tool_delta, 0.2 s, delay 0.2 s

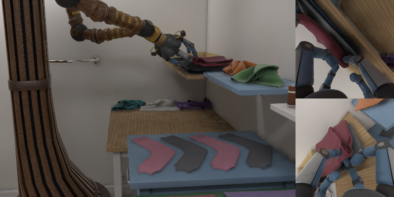R 212 155 1646, 79 57 24, -57 82 -5, 9, tips 0 -26 181, 34 0 132, 0 2 173, -34 0 133. L 195 152 1851, 82 56 -10, -57 82 -5, 27, tips 0 4 175, 34 0 132, 0 -42 179, -34 0 132. Camera 1282, 0 20 98, 100 1 0

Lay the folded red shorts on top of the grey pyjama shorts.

R500500500500500500515t500482499i500500500m500498499r500500500 L500500500500500500499t500500500i500500500m500500500r500500501
